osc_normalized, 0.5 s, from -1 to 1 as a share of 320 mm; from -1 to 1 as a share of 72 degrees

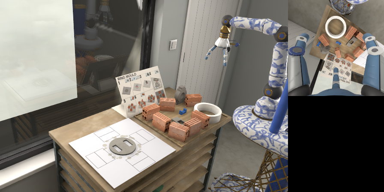R 419 74 450, 0 0 -100, 0 100 0, 142, tips 0 -82 147, 71 41 147, -71 41 147. Base. Camera -397 1574 984, 62 -63 -46, -68 -73 7

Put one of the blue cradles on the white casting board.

[0.059, -0.024, -0.072, 0.000, 0.000, 0.000, -0.80, 0.000, 0.036, 0.000, -0.029, -0.018, 0.000, 0.029, -0.018, 0.000, -0.001, 0.001, 0.000]
